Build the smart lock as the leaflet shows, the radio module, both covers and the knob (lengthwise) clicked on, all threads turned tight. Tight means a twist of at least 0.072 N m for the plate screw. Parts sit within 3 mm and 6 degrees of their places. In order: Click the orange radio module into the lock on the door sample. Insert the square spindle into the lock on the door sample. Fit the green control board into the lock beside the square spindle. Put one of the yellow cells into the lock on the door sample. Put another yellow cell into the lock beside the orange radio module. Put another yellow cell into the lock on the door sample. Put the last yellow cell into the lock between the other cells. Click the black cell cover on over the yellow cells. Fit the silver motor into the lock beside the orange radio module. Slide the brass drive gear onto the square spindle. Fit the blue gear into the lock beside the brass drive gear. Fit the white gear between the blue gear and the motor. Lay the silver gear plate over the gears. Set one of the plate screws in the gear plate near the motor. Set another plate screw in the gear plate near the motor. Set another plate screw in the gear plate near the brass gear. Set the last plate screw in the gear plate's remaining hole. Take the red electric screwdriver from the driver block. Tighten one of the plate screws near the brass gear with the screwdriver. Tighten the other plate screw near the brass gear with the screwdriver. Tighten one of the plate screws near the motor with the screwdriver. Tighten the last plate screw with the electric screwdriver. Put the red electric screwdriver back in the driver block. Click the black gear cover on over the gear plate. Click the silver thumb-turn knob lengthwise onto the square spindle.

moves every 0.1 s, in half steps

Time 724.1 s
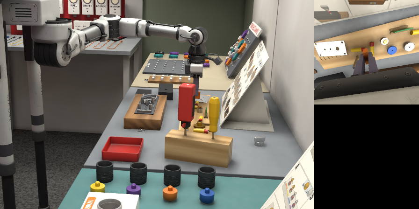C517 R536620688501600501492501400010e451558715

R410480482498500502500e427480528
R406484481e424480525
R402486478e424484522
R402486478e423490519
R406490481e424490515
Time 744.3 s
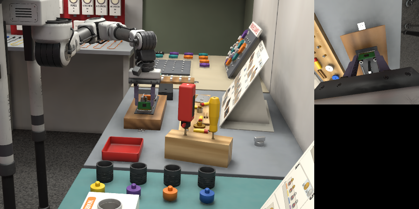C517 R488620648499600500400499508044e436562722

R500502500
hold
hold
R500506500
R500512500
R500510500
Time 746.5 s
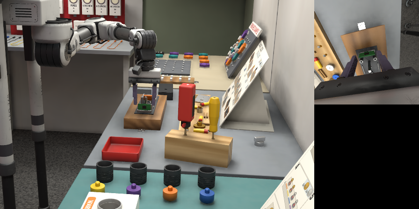C517 R488618648499600500400499508054e436561722

R546448534500506500503
R565468550500508500500
R578490560500508500504e513498495
R585506566502508500500e520500494
R590512569502510498500
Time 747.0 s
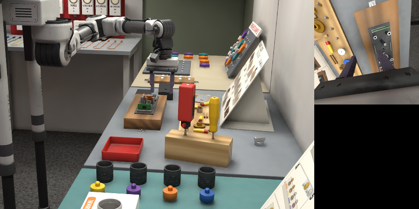C517 R504611659499600500401499513058e439559721

R592516569500510498500
R592518569500510498504
R588522569502508498500e540512486
R581530563502508498500e538512485
R573544555502508498500e536516485
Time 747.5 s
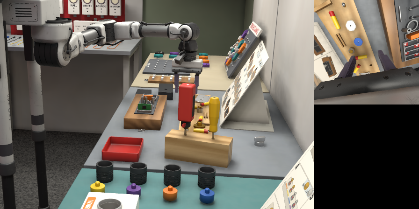C517 R528615677499600500402499522062e448563717

R555552542500506498500
R532548523
R515534509
R504518503
hold
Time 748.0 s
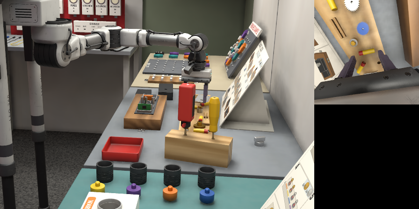C517 R538626685500600500403500525062e453569716

hold
R500500500
R500504500
R500512498
R500518498
R500520498
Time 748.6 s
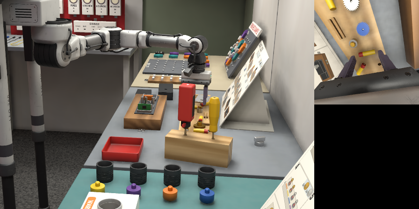C517 R538628684500600500403500525062e453570716

R498518498
hold
hold
R500500500502500500460
R500500500502500500460
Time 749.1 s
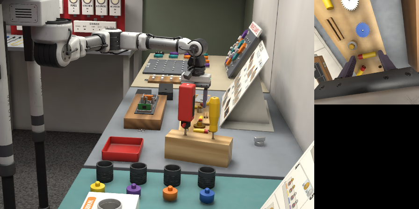C517 R537631684500600500403500525062e453571716

R500500500500500500460
hold
hold
R500500500500500500460
R500500500500500500490
R500500500500500500490
R500500500500500500490
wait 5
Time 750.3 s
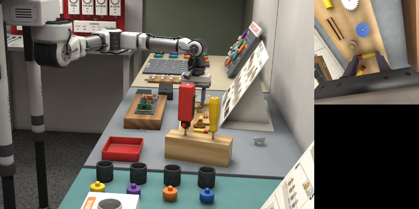C517 R537631684500600500403500525047e453571716

R496484501
R487468504
R463462511500496500500e466474516
R440464516500492500500e442476525
R427470520500492500500e431484527
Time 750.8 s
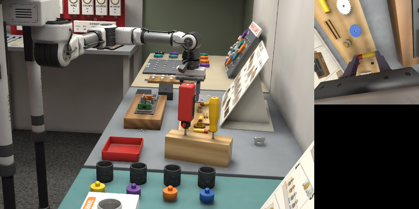C517 R530624686501600501402500522047e446567719

R420478521498492502500e428490524
R418484522498492502500e424492522
R418486522500490502500e421492519
R420486521500490502500e422492515
R423490519500492500500e420494511
